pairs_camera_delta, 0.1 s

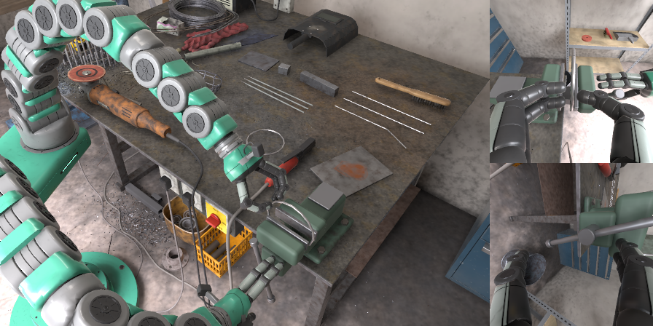R 37 276 843, 56 -10 82, 33 -88 -34, 126, tips 0 -75 146, 12 74 147, -12 74 147. L 66 90 846, 63 78 1, -65 53 -53, 15, tips 0 17 129, 12 -16 131, -12 -16 131. Camera 1716, 0 -71 -70

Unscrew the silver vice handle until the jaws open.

R: position x=+0 y=+0 z=+0 thumb thumb_x=+0 thumb_y=+0 thumb_z=+0 index index_x=+0 index_y=+0 index_z=+0 middle middle_x=+0 middle_y=+0 middle_z=+0 | L: position x=+0 y=+0 z=+0 grip=-7 thumb thumb_x=+0 thumb_y=-4 thumb_z=+0 index index_x=+0 index_y=+4 index_z=+0 middle middle_x=+0 middle_y=+4 middle_z=+0
